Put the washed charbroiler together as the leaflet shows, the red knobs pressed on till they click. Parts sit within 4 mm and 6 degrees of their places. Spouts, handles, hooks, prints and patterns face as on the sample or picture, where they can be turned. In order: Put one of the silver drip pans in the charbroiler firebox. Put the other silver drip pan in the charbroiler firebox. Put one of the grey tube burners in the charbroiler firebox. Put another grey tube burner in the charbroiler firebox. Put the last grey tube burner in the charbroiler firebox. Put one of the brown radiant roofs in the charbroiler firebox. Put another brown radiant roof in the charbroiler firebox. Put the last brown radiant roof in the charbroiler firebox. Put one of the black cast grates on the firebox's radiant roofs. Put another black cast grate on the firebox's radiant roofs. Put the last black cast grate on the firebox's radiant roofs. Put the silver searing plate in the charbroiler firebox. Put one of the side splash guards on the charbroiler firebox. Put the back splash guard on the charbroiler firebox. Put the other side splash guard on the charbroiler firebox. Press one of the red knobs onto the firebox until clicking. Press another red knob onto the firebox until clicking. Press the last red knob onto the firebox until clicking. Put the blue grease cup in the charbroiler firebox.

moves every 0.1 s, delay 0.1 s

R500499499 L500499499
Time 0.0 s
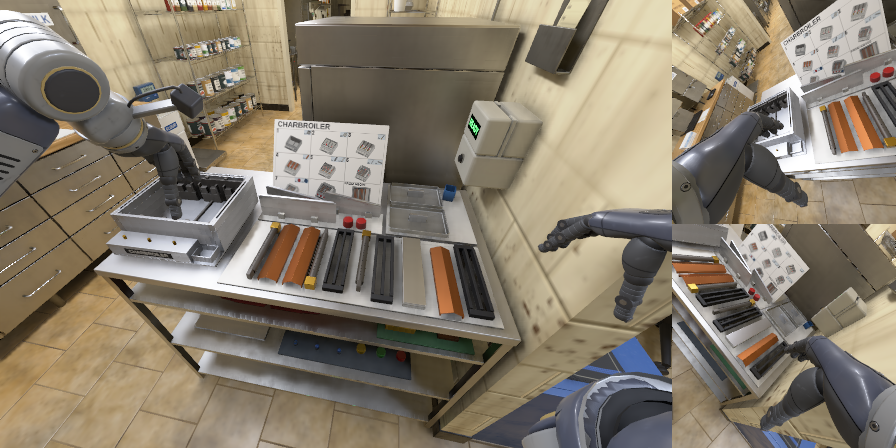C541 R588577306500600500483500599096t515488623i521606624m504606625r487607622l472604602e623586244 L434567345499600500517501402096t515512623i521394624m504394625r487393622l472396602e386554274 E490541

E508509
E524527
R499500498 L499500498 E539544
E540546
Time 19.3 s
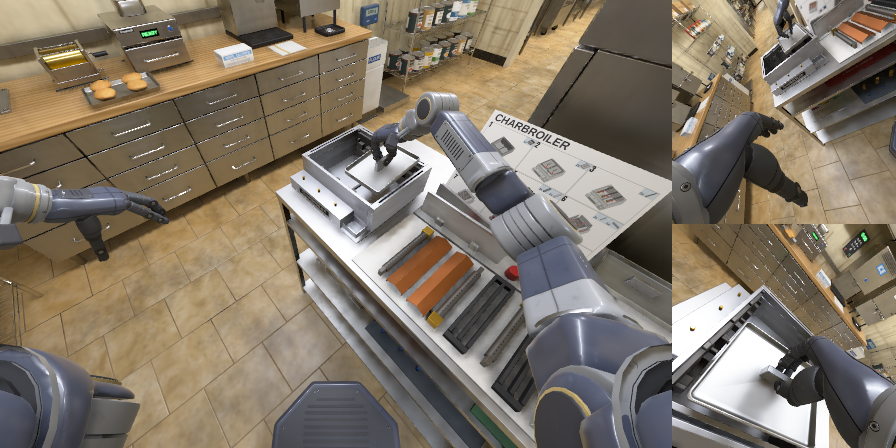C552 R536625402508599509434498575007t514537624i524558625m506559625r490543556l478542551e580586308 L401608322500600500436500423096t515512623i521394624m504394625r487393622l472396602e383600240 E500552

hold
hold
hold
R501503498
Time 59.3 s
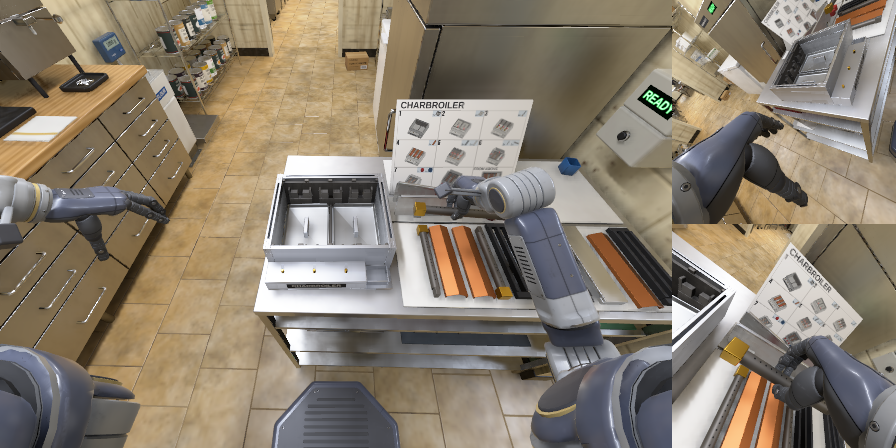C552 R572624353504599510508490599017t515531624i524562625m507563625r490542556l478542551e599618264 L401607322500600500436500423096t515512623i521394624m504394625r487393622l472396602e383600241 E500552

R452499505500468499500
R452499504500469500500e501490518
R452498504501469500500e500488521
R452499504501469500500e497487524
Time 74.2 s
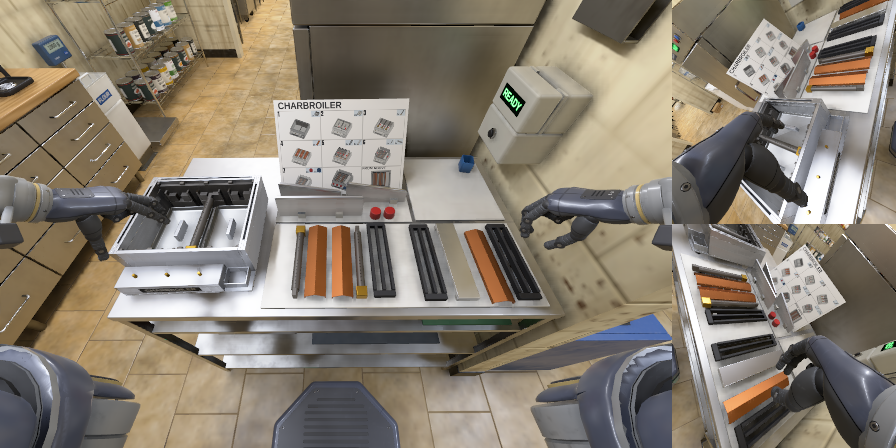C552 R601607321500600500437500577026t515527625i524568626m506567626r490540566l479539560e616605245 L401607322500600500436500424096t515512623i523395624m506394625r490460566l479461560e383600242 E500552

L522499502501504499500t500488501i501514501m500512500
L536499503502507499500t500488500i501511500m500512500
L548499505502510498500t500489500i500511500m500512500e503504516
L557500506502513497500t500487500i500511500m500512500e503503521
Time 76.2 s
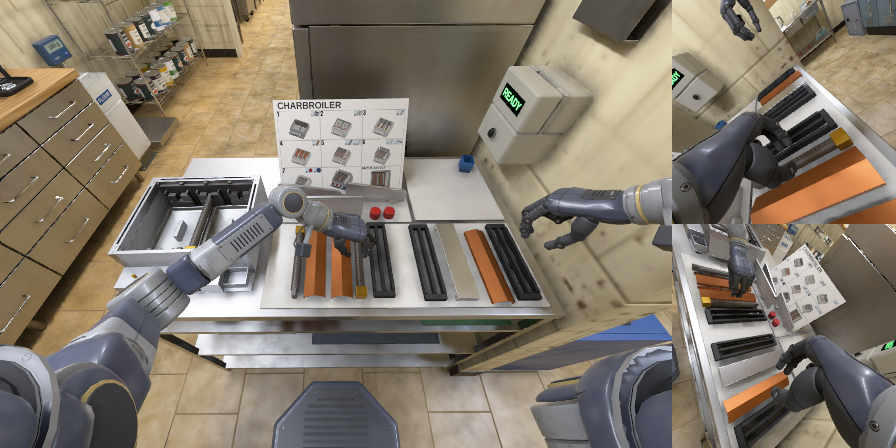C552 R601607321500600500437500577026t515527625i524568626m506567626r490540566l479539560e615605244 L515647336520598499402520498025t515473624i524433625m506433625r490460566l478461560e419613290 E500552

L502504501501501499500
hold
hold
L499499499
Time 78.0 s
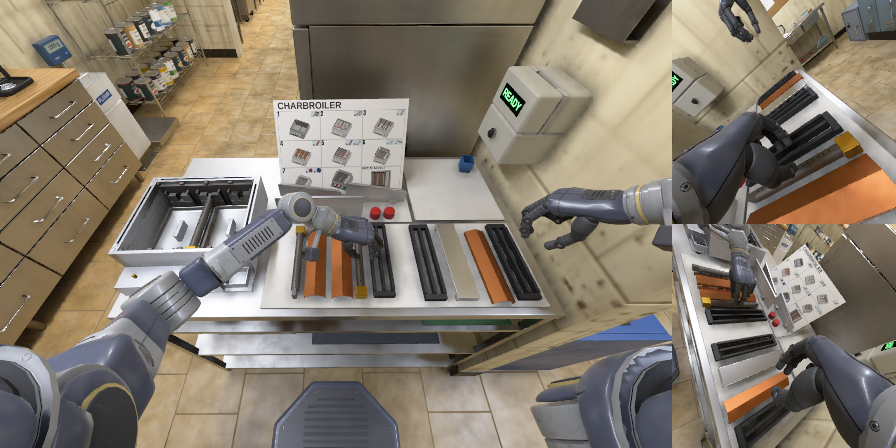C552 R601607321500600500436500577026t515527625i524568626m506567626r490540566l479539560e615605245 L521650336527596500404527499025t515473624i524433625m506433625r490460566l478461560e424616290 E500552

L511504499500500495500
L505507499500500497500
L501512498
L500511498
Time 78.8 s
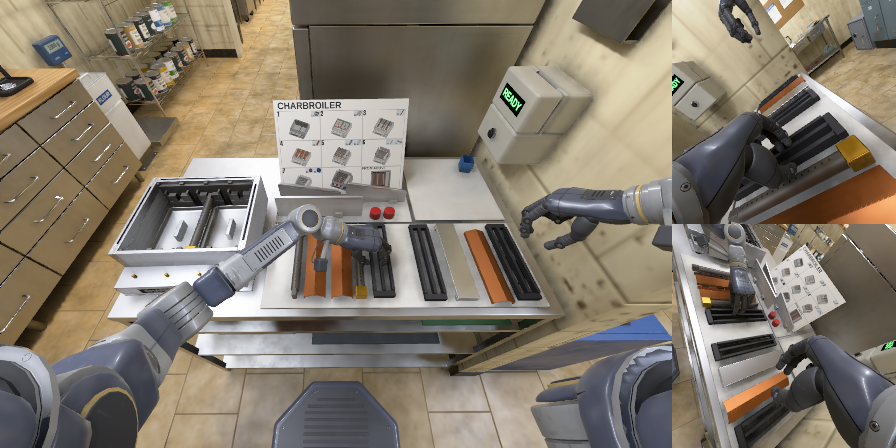C552 R601607321500600500436500577026t515527625i524568626m506567626r490540566l479539560e615605245 L527657336534594500406534500025t515473624i524433625m506433625r490460566l478461560e429620287 E500552

L508499500e504496506
L511499499e505496507
L513499499e507497506
L514500499t499492499e508498506
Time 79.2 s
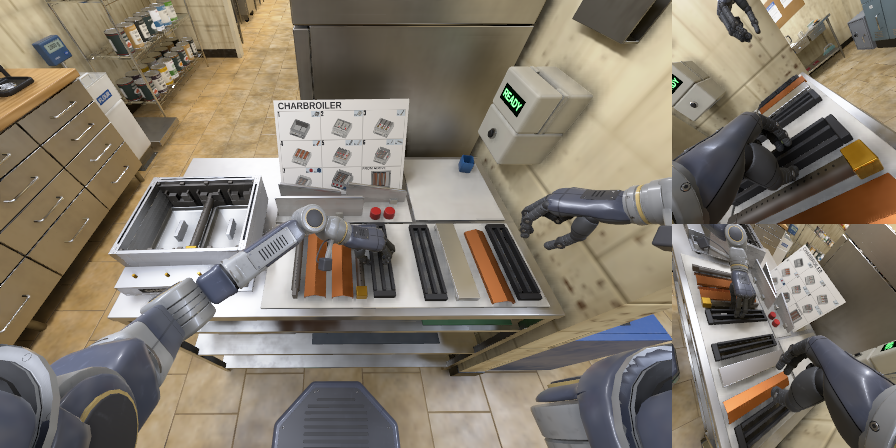C552 R601607321500600500436500577026t515527625i524568626m506567626r490540566l479539560e615605245 L530657337534594500406534500032t515480625i524433625m506433625r490460566l478461560e431619289 E500552

L514501498t499489499e508498505
L510501498t499485498
L506499498t500483498
L502490498t500482497
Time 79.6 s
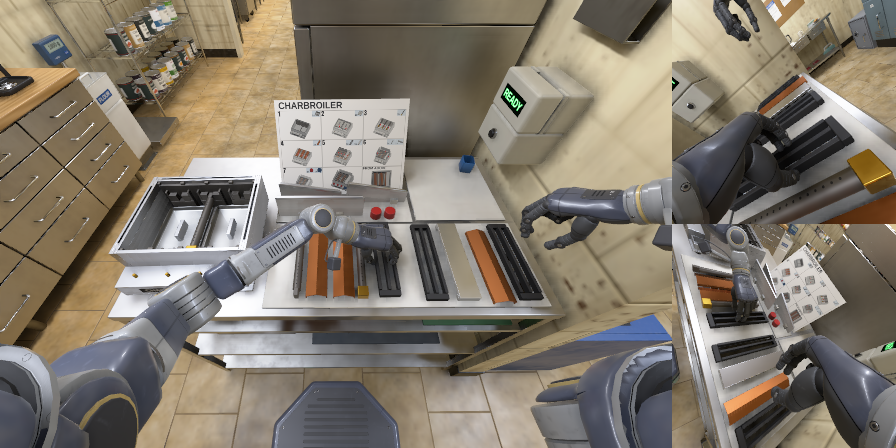C552 R601607321500600500436500577026t515527625i524568626m506567626r490540566l479539560e616605245 L534657337533594500406533500035t515483625i524433625m506433625r490460566l478461560e433618291 E500552

L499481498t500483497
L495484499501500500500t501485497
L489494499500500502500t501499500
L480499498500500504500t500507502
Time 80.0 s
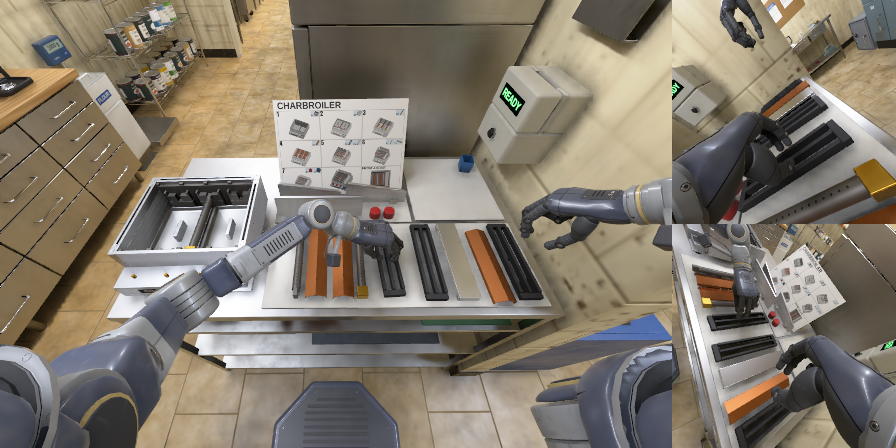C552 R601607321500600500436500577026t515527625i524568626m506567626r490540566l479539560e615605245 L533652336533594501406533500017t515465623i524433625m506433625r490460566l478461560e431617291 E500552

L473499499500500505500t500509502
L471500499500500506500e484495498
L472500499500500506500
L479499498500500505500
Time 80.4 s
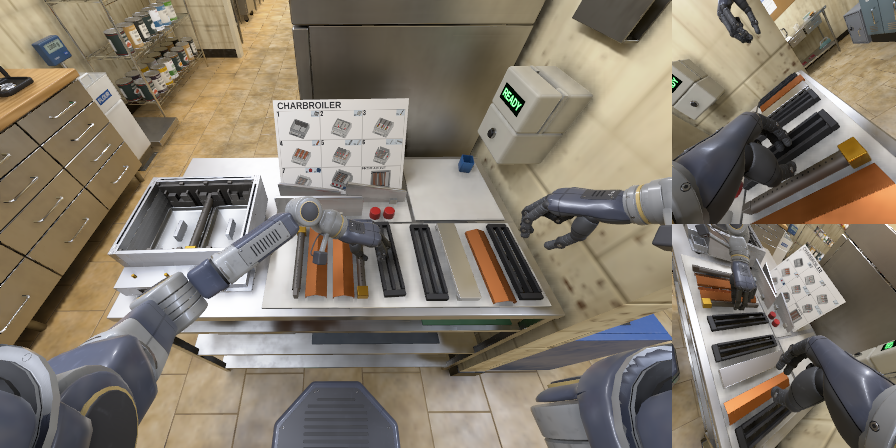C552 R601607321500600500436500577026t515527625i524568626m506567626r490540566l479539560e615605245 L523652336526596501404526499024t515472624i524433625m506433625r490460566l478461560e425616290 E500552

L486499498500500504500
L492500499
hold
hold
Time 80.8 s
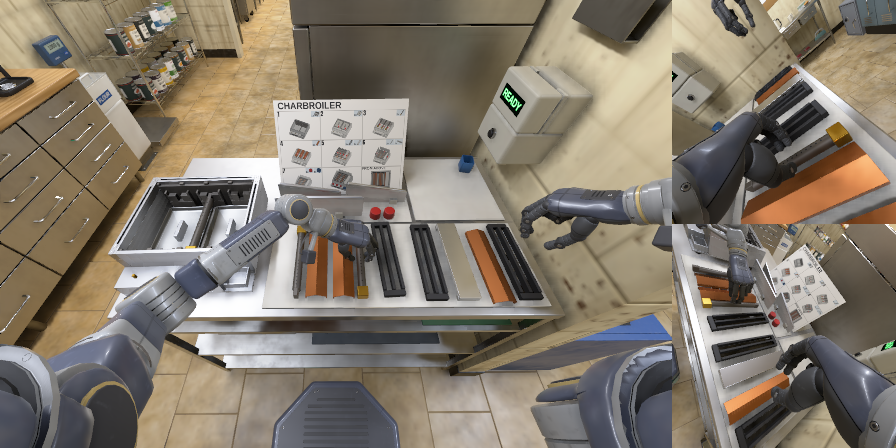C552 R601607321500600500436500577026t515527625i524568626m506567626r490540566l479539560e615605245 L516652336521598501402521499025t515473624i524433625m506433625r490460566l478461560e422616289 E500552

hold
L501501499
L502503500
L502505500499501500500
L501506499
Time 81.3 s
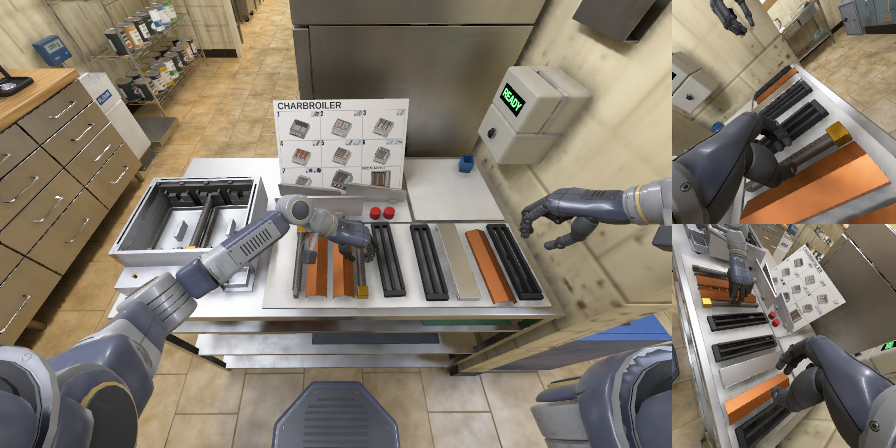C552 R601607321500600500436500577026t515527625i524568626m506567626r490540566l479539560e615605245 L517653336521598501402521499025t515473624i524433625m506433625r490460566l478461560e423616289 E500552

L500507499500500500500
L499507499
L499505499
L500504499
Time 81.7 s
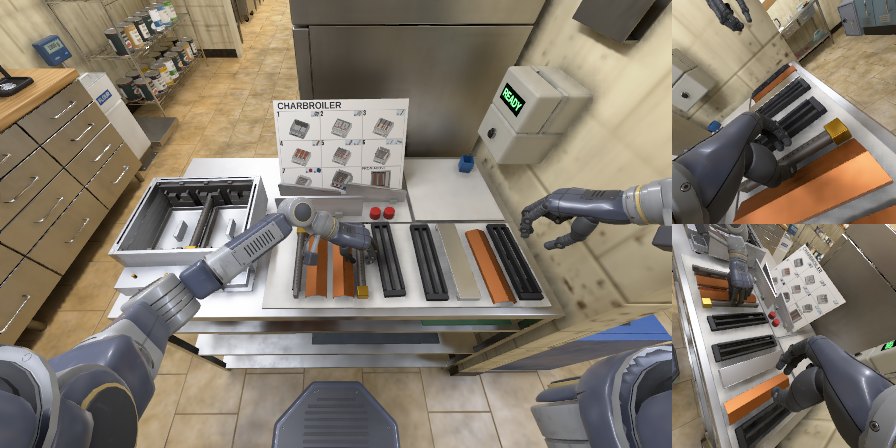C552 R601607321500600500436500577026t515527625i524568626m506567626r490540566l479539560e615605244 L518656337521598500402521500025t515473624i524433625m506433625r490460566l478461560e424616289 E500552

L504502499t500501500
L508501499
L510500499t500501500
L510500499
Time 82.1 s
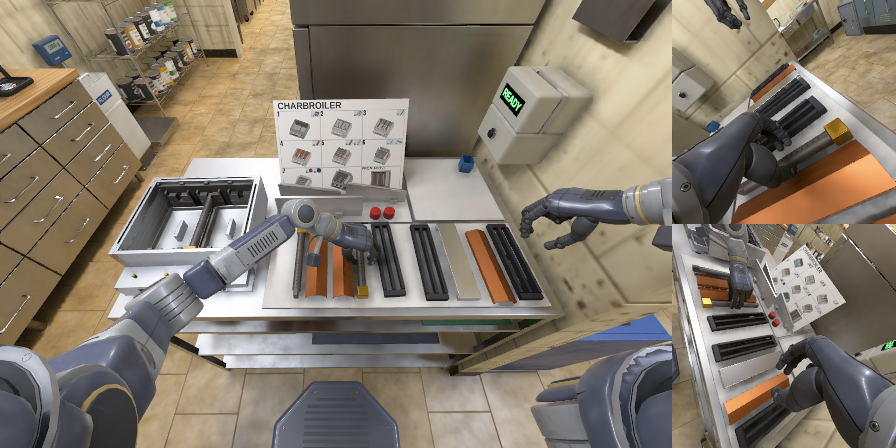C552 R601607321500600500436500577026t515527625i524568626m506567626r490540566l479539560e615605245 L520657337521598500402521500028t515476625i524433625m506433625r490460566l478461560e425616290 E500552

L507500499t500496499
Lt500494499
L499500499t500493499
L496499498
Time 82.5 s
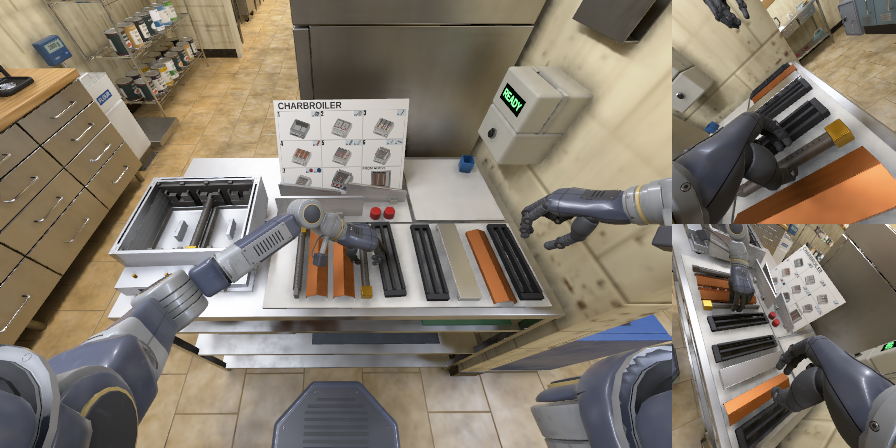C552 R601607321500600500436500577026t515527625i524568626m506567626r490540566l479539560e615605245 L522657337520598500402520500029t515477625i524433625m506433625r490460566l478461560e427616291 E500552

L496499498t500494499
hold
hold
Lt500499500
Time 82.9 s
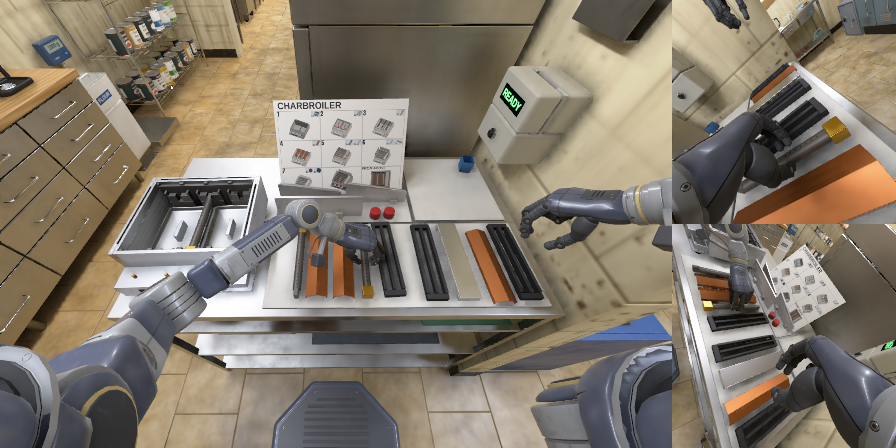C552 R601607321500600500436500577026t515527625i524568626m506567626r490540566l479539560e615605245 L521657336521598500402521500023t515471624i524433625m506433625r490460566l478461560e426616290 E500552

hold
Lt500501500
hold
Lt500502500
L499500499501499500500
L499501499
L499502499
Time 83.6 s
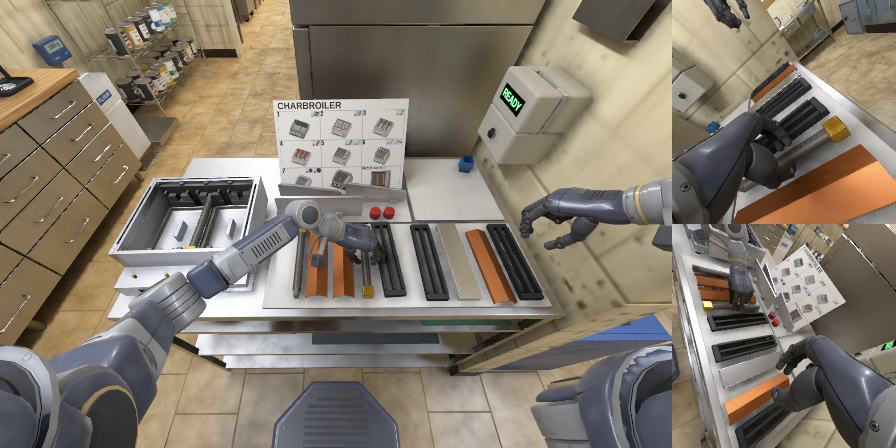C552 R601607321500600500436500577026t515527625i524568626m506567626r490540566l479539560e615605244 L521657337521598501402521499025t515473624i524433625m506433625r490460566l478461560e426617290 E500552

L499504499
L500504499
L500504499
L499503499
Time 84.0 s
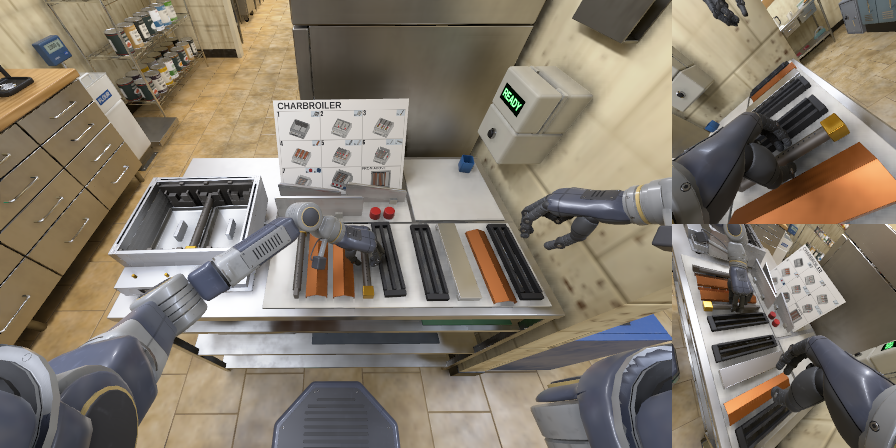C552 R601607321500600500436500577026t515527625i524568626m506567626r490540566l479539560e615605245 L521659337521598501402521499025t515473624i524433625m506433625r490460566l478461560e426617289 E500552

Lt500501501e499498502
hold
hold
hold
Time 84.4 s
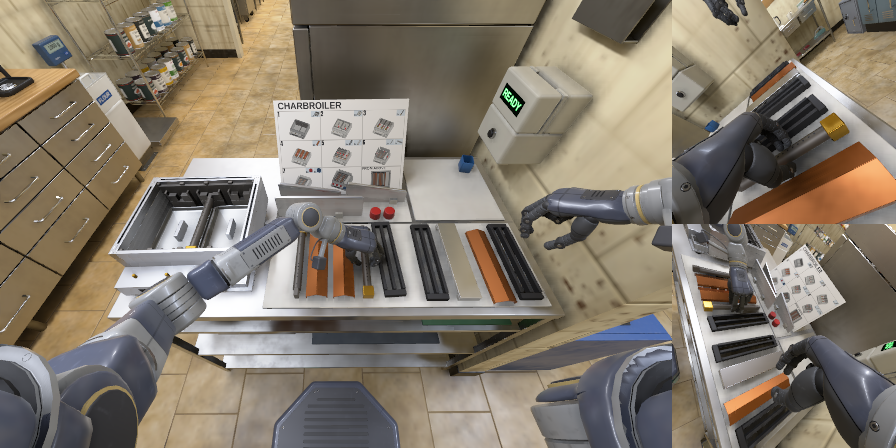C552 R601607321500600500436500577026t515527625i524568626m506567626r490540566l479539560e615605245 L521659337521598501402521499024t515472624i524433625m506433625r490460566l478461560e426617290 E500552

Lt500497500i500504500m500504500
Lt500496500m500505500
Lt500495500i500505500m500505500
Lt500495500i500501500m500501500
Lt500494500
Lt501494498i499503499m500504498
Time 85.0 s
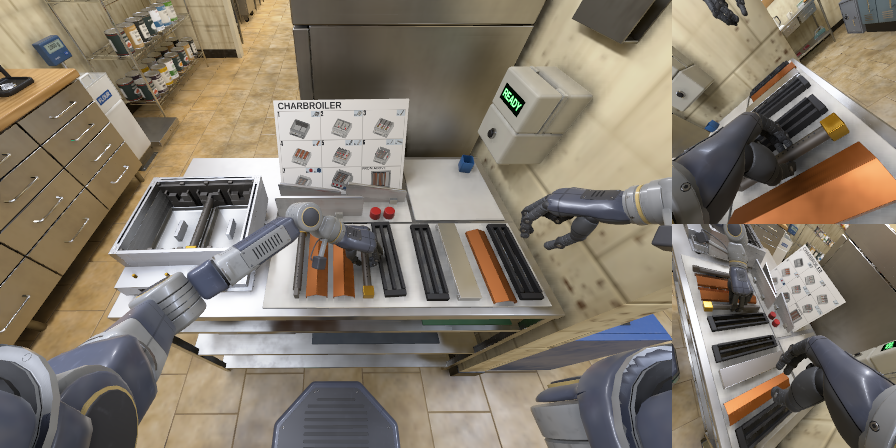C552 R601607321500600500436500577026t515527625i524568626m506567626r490540566l479539560e615605245 L521659337520598501402520499020t515470625i524436626m506436626r490460566l478461560e426617290 E500552

Lt501487496i499507498m500508497r500500497l500500498
Lt502480493i499511497m500511496l501500497
Lt502480493m499511496r500500497
Lt502480493r500500497l501499497
Li498510497r500500497
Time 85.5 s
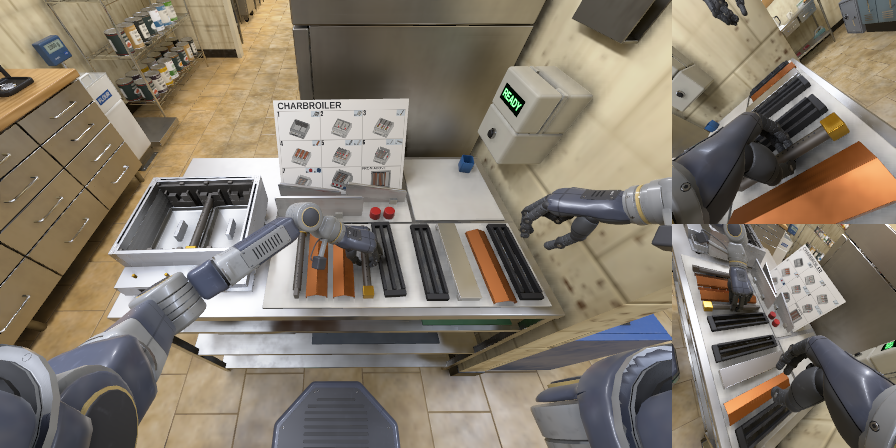C552 R601607321500600500436500577026t515527625i524568626m506567626r490540566l479539560e615605245 L521659337520598501402520499017t515469624i524438625m506438625r490460563l479461557e426617290 E500552

Lm500510496r500500497l500500498
Lr500500497l500500498
L499501499
L499497499r500499497l500499498
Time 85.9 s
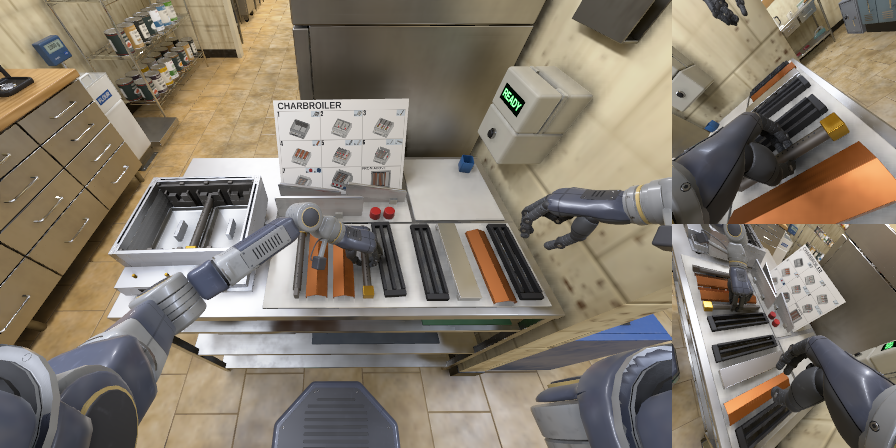C552 R601607321500600500436500577026t515527625i524568626m506567626r490540566l479539560e615605245 L521659337521598501402521499017t515469624i524438625m506438625r491460559l479460554e426617290 E500552

L499491499
L498477500
L494463501r499499499l500499499
L485449502501500500500e486483511
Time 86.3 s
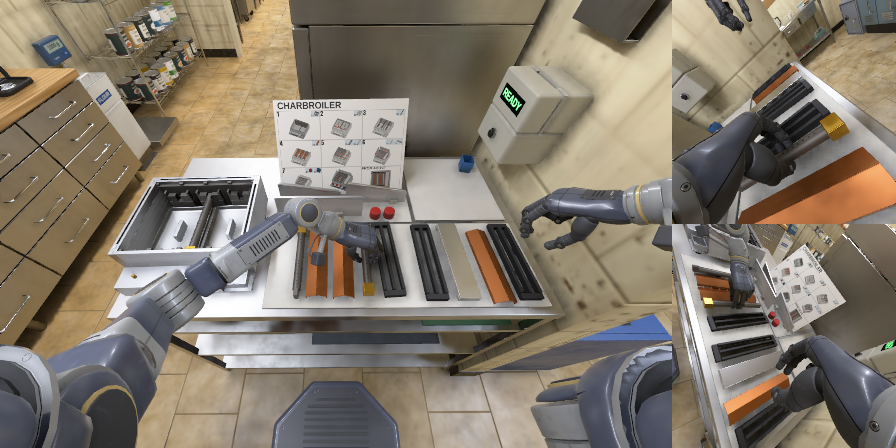C552 R601607321500600500436500577026t515527625i524568626m506567626r490540566l479539560e615605244 L521653337520598501402520499017t515469624i524438625m506438625r491459557l479459552e425616290 E500552

L474441504e480478511
L459442509501500500500r500498499e475478506
L448448512e472480500
L441461513501499500500e472485494
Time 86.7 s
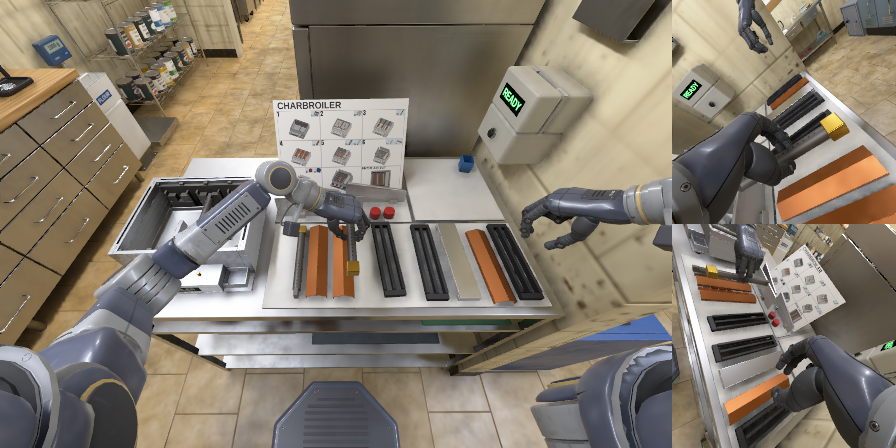C552 R601607321500600500436500577026t515527625i524568626m506567626r490540566l479539560e615605244 L507629340520598502402520499017t515469624i524438625m506438625r490457556l478458551e417608294 E500552

L439475514e474490489
L439488514501500500500e478493487
L439496514501500500500e481495486
L439499514501500500500e483495488
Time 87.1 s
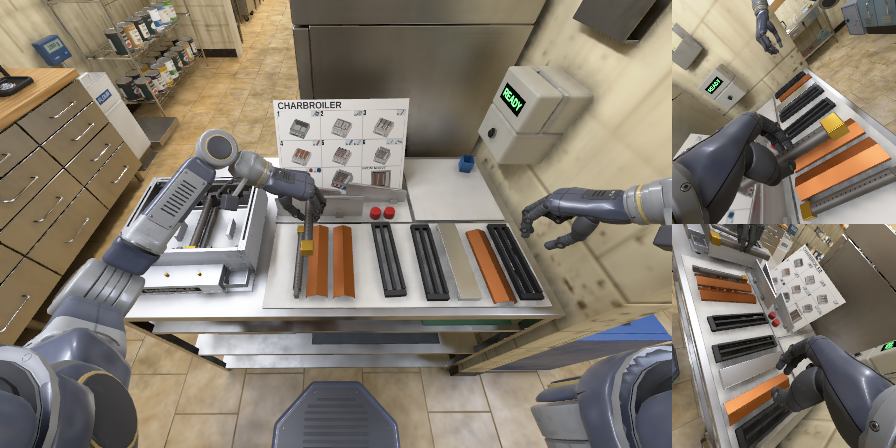C552 R601607321500600500436500577026t515527625i524568626m506567626r490540566l479539560e615605244 L481621347520598504402520499017t515469624i524438625m506438625r490457556l478458551e406603289 E500552

L440499514501500500500e485493491
L440499514501499500500e486490493
L440499514501499500500e488488496
L440501513502500501500e490487499
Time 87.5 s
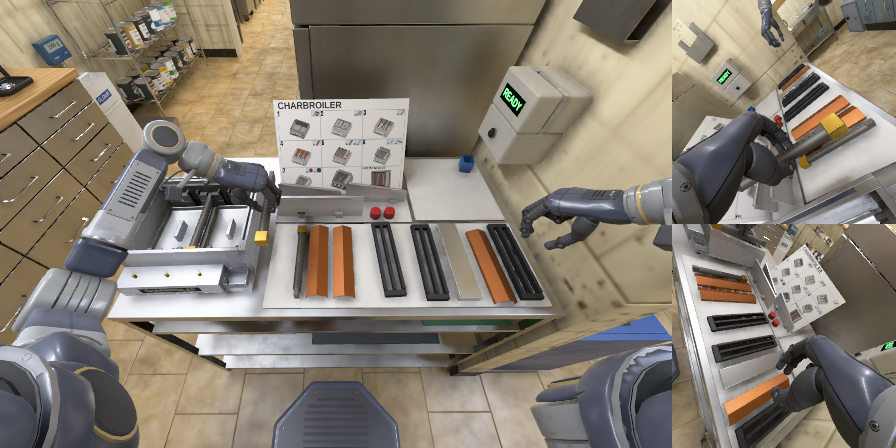C552 R601607321500600500436500577026t515527625i524568626m506567626r490540566l479539560e615605244 L455621353520598506402521498017t515469624i524438625m506438625r490457556l478458551e399600284 E500552

L443504512502500501500e492487501
L451512511e496490503
L461519509501499501500e499494504
L476517505e501497503
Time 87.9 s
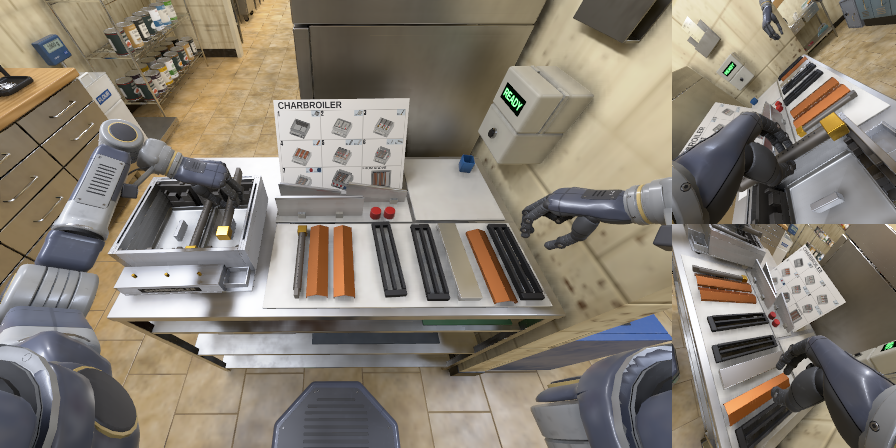C552 R601607321500600500437500577026t515527625i524568626m506567626r490540566l479539560e616605244 L432625359520598508402520498017t515469624i524438625m506438625r490457556l478458551e395595284 E500552

L489511501e502499502
L497504499e501499502
L500500499
hold
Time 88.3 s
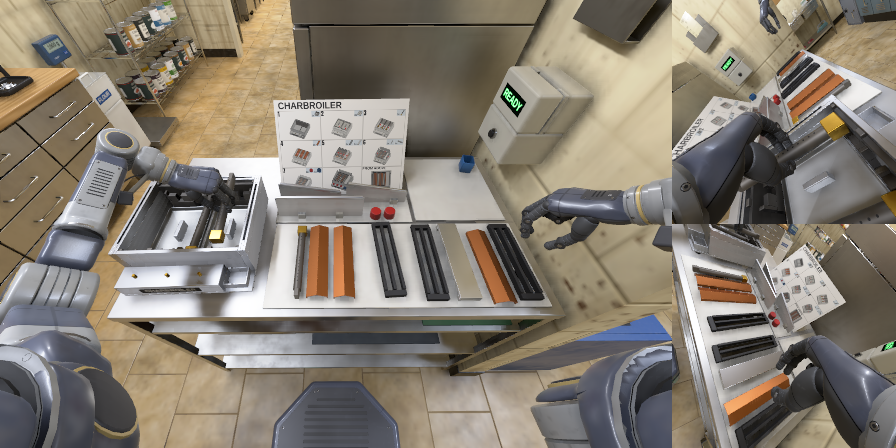C552 R601607320500600500436500577026t515527625i524568626m506567626r490540566l479539560e615605244 L427629360520598508402520498017t515469624i524438625m506438625r490457556l478458551e395595284 E500552

hold
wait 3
L501498498
hold
hold
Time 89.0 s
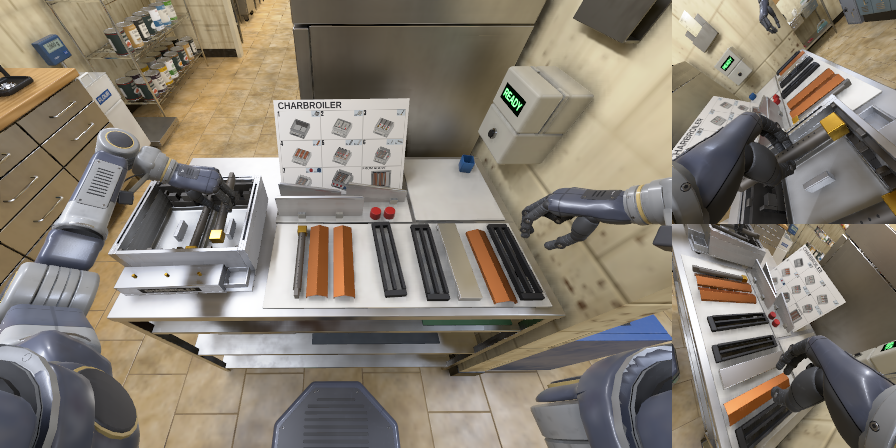C552 R601607321500600500436500577026t515527625i524568626m506567626r490540566l479539560e615605244 L427629360519598508402519498017t515469624i524438625m506438625r490457556l478458551e395595284 E500552

hold
L501499499
L502500499500500499500
L502500498
L502501498500501500500
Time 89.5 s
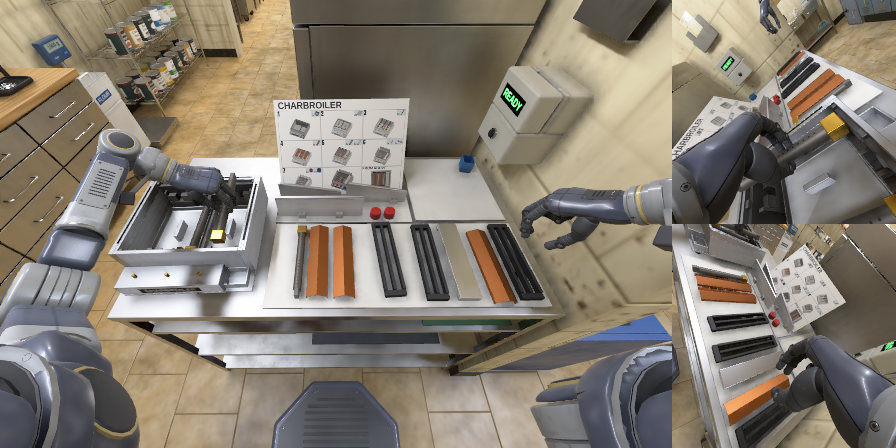C552 R601607321500600500436500577026t515527625i524568626m506567626r490540566l479539560e615605244 L428630360520598508402520498017t515469624i524438625m506438625r490457556l478458551e396595284 E500552

L501503498
L500505499
L500505499
L500503498
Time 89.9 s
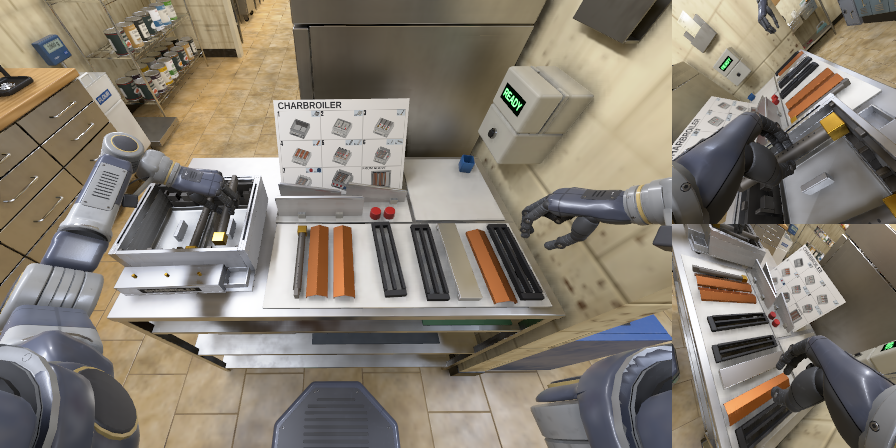C552 R601607321500600500436500577026t515527625i524568626m506567626r490540566l479539560e615605244 L428632360520598508402520498017t515469624i524438625m506438625r490457556l478458551e396596285 E500552

L500502496
L500502495
L500506496
L500510498
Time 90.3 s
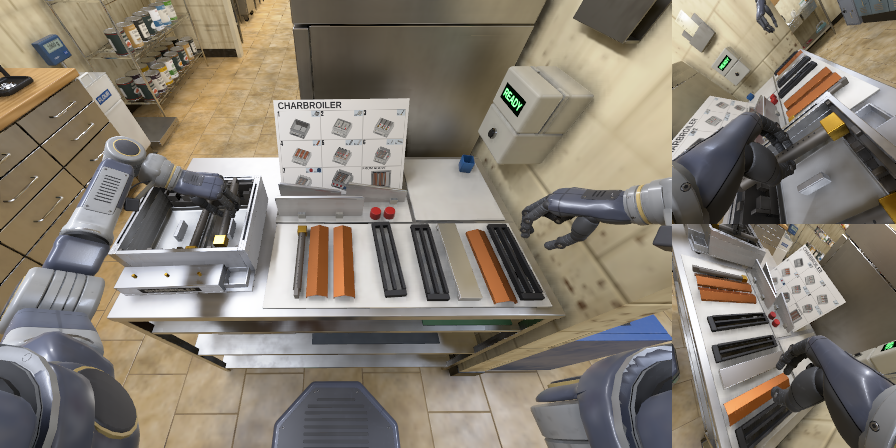C552 R601607321500600500436500577026t515527625i524568626m506567626r490540566l479539560e615605244 L428634359520598508402520498017t515469624i524438625m506438625r490457556l478458551e396597284 E500552

L500512498
L500512498500501500500
L501512498
L501511498500501500500
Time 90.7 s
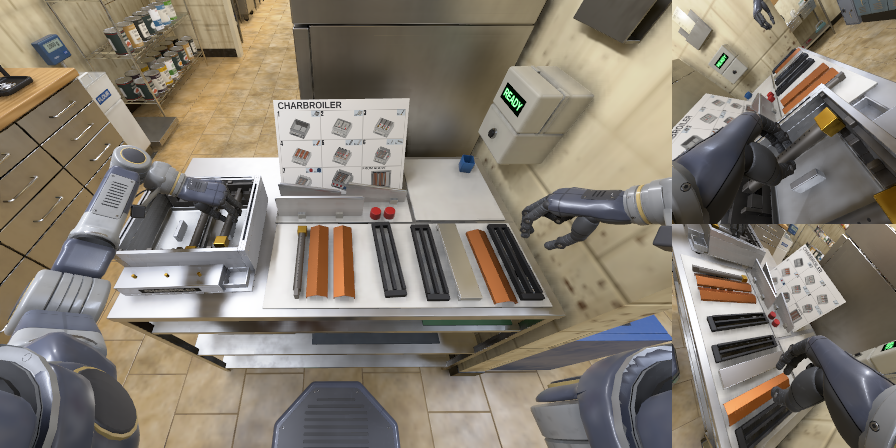C552 R601607320500600500436500577026t515527625i524568626m506567626r490540566l479539560e616605244 L428640359520598508402520499016t515469624i523438625m506438625r490457556l478458551e397599283 E500552

L500507498t501479493
L500502498500499500500
L499501498
L499501498500499500500
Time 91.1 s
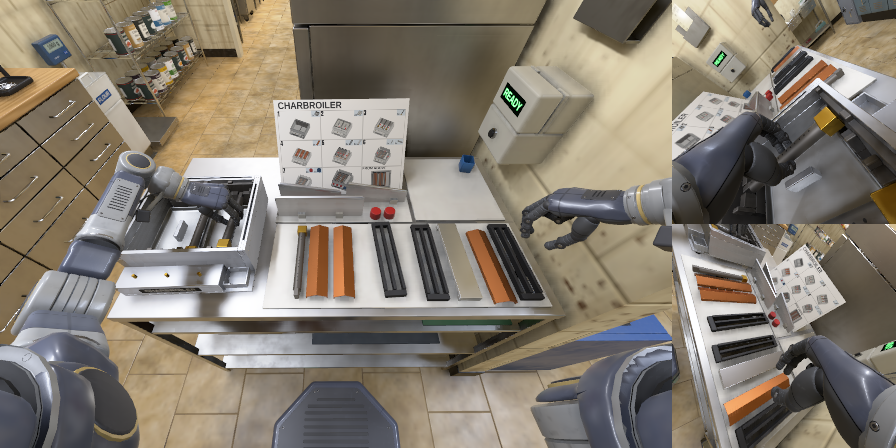C552 R601607320500600500436500577026t515527625i524568626m506567626r490540566l479539560e615605244 L428643359520598507402520498016t515469624i523438625m506439625r490457556l478458551e398600284 E500552

L499501498500499500500
L499501498500499500500
L500502499
L500504499499501500500
